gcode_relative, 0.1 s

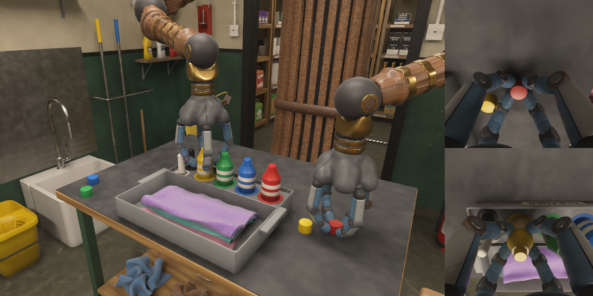R 632 -65 93, 0 0 -100, 71 70 0, 38, tips 0 -27 178, 30 1 179, 0 31 178, -28 1 179. L 620 290 20, 0 0 -100, -70 71 0, 24, tips 0 21 179, 22 0 179, 0 -22 179, -23 -1 178. Base. Camera 1231 398 428, -77 -52 -37, -56 83 0

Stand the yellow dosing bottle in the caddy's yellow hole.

T1 G91 G1 X0.3 Y0.0 Z-0.6 A0.0 B0.0 C0.0 S23.0
T1 M100 (thumb) 0.5 -3.5 1.6
T1 M100 (index) 4.9 -0.1 2.4
T1 M100 (middle) -0.3 4.1 2.0
T1 M100 (ring) -3.6 -0.3 1.5
T2 G91 G1 X0.0 Y0.0 Z0.0 A0.0 B0.0 C0.0 S8.7
T2 M100 (thumb) 0.0 -5.4 -3.7
T2 M100 (index) -6.5 -0.4 -4.5
T2 M100 (middle) 0.1 6.5 -4.5
T2 M100 (ring) 7.0 0.4 -4.2
